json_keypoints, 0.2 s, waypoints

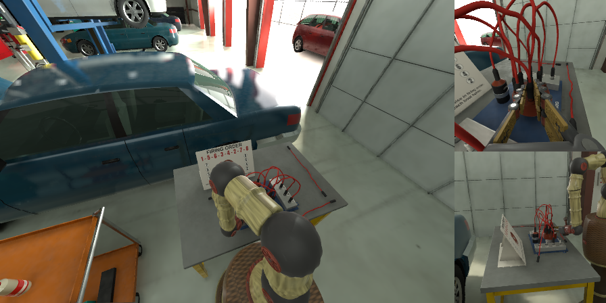R 395 -171 125, 36 -89 -27, -93 -37 -1, 17. Base. Camera 52 168 1009, 66 -23 -71, -32 -95 0
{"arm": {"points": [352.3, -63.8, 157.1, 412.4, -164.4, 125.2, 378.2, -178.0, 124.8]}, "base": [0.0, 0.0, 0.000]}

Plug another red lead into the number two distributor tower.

{"arm": {"points": [352.7, -65.3, 140.1, 404.9, -169.0, 108.0, 386.4, -176.3, 107.8]}, "base": [0.0, 0.8, 0.000]}
